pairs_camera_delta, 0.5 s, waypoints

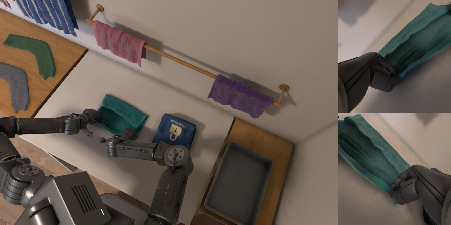R -200 122 1241, -5 38 92, 44 -82 36, 0, tips 13 36 102, 17 49 104, 3 47 103, -11 46 102, -24 48 92. L -366 44 1263, -5 38 92, -44 82 -36, 0, tips 13 -37 101, 17 -50 104, 3 -50 103, -11 -49 102, -23 -51 92. Base. Camera 1999, 8 -42 -90

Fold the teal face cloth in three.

R: position x=+1 y=-2 z=+4 rotation rx=-0.2 ry=+0.0 rz=+0.0 thumb thumb_x=+4 thumb_y=+24 thumb_z=-13 index index_x=-1 index_y=-16 index_z=-6 middle middle_x=+0 middle_y=-6 middle_z=-2 ring ring_x=+0 ring_y=-1 ring_z=+0 little little_x=+0 little_y=-2 little_z=+0 | L: position x=+1 y=-2 z=+4 rotation rx=-0.2 ry=-0.1 rz=+0.0 thumb thumb_x=+3 thumb_y=-23 thumb_z=-12 index index_x=+0 index_y=+16 index_z=-6 middle middle_x=+1 middle_y=+7 middle_z=-2 ring ring_x=+0 ring_y=+2 ring_z=+0 little little_x=+0 little_y=+3 little_z=+0 | base forward=+0 left=+0 turn_left=+0.0
